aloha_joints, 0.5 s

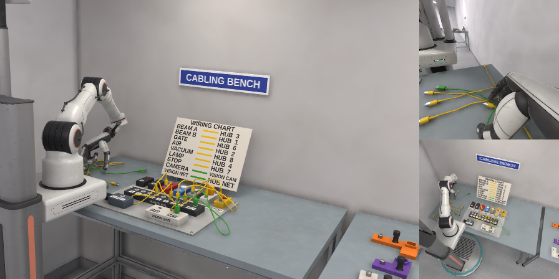R joints -25 59 66 -118 -120 110, 481 255 42, -33 -40 -86, -77 64 0, 45, tips 22 20 176, 21 112 176, 9 62 105, -14 57 94, -30 55 84. Torso joints 573. Base. Camera -961 -1194 671, 85 47 -22, 50 -87 6
[-0.430, 1.029, 1.158, -2.053, -2.091, 1.917, 0.33, 0.022, 0.020, 0.176, 0.021, 0.112, 0.176, 0.009, 0.062, 0.105, -0.014, 0.057, 0.094, -0.030, 0.055, 0.084, 0.573, 0.000, 0.000, 0.000]

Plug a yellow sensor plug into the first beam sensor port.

[-0.422, 1.054, 1.158, -2.086, -2.054, 1.870, 0.33, 0.021, 0.020, 0.175, 0.022, 0.112, 0.176, 0.008, 0.062, 0.105, -0.014, 0.057, 0.094, -0.030, 0.056, 0.084, 0.573, 0.000, 0.000, 0.000]
